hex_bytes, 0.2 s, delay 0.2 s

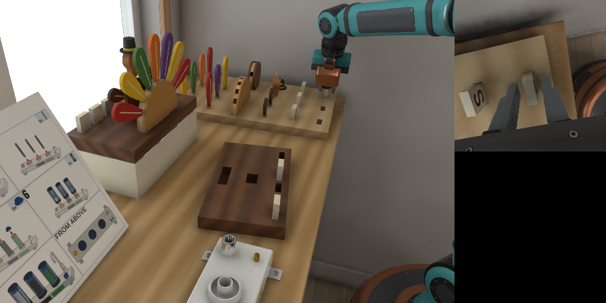R 332 497 1240, 7 98 20, 96 -1 -29, 28. Base. Camera 554, 1 51 86, 100 -3 0

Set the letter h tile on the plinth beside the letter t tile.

800800800800800800FFF800800800
